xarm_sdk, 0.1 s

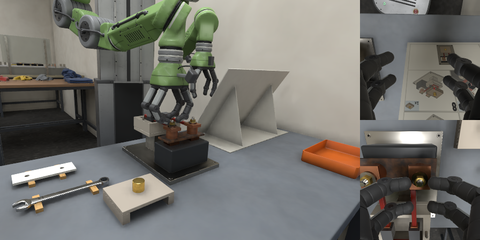R 455 -34 123, 0 0 -100, 23 -97 0, 20, tips 19 -18 130, 18 18 131, -18 17 130, -18 -17 131. L 249 190 168, 0 -1 -100, -20 98 0, 72, tips 18 44 146, 18 -44 147, -18 -44 147, -18 44 147. Base. Camera 948 -262 271, -86 45 -25, 46 89 5
right.set_servo_cartesian([454.9, -33.9, 123.2, 180.0, -0.2, 13.4])
right.set_gripper_position(131)
right.move_thumb(18.7, -17.7, 130.3)
right.move_index(18.4, 17.8, 130.7)
right.move_middle(-18.4, 17.2, 130.5)
right.move_ring(-18.4, -16.9, 130.5)
left.set_servo_cartesian([249.3, 190.1, 167.8, -179.7, -0.2, -168.5])
left.set_gripper_position(487)
left.move_thumb(18.4, 44.4, 146.1)
left.move_index(18.4, -43.9, 146.7)
left.move_middle(-18.4, -43.9, 146.7)
left.move_ring(-18.4, 43.9, 146.6)
base.move(0.0, 0.0, 0.0)

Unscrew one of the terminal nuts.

right.set_servo_cartesian([454.8, -25.1, 123.1, 180.0, -0.1, -15.5])
right.set_gripper_position(130)
right.move_thumb(18.7, -18.1, 130.3)
right.move_index(18.4, 17.6, 130.7)
right.move_middle(-18.4, 17.4, 130.6)
right.move_ring(-18.4, -17.1, 130.7)
left.set_servo_cartesian([249.3, 190.0, 167.7, -179.7, -0.1, -168.5])
left.set_gripper_position(489)
left.move_thumb(18.4, 43.8, 146.6)
left.move_index(18.4, -44.0, 146.4)
left.move_middle(-18.4, -44.0, 146.4)
left.move_ring(-18.4, 44.0, 146.4)
base.move(0.1, 0.0, 0.0)
